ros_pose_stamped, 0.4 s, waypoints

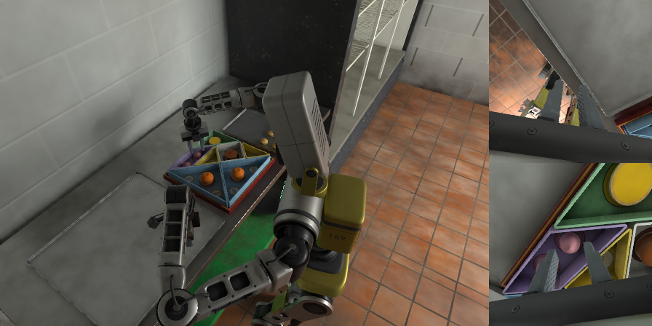R 541 -289 68, 0 0 -100, -81 -58 0, 38. L 369 170 131, 0 0 -100, 43 -90 0, 22. Base. Camera 23 664 1031, 22 -68 -70, -96 -29 -1
right_pose: {position: {x: 0.5412, y: -0.2891, z: 0.0682}, orientation: {x: 0.890, y: -0.456, z: 0.000, w: 0.001}}
right_gripper: {position: 0.0376}
left_pose: {position: {x: 0.3691, y: 0.1702, z: 0.1313}, orientation: {x: 0.976, y: 0.218, z: -0.002, w: 0.001}}
left_gripper: {position: 0.0216}
base: {forward: 0.0000, left: 0.0000, turn_left: 0.000}

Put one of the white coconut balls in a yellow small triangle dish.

right_pose: {position: {x: 0.5028, y: -0.3225, z: 0.0928}, orientation: {x: 0.879, y: -0.477, z: 0.001, w: 0.001}}
right_gripper: {position: 0.0446}
left_pose: {position: {x: 0.3692, y: 0.1702, z: 0.1315}, orientation: {x: 0.976, y: 0.218, z: -0.001, w: 0.001}}
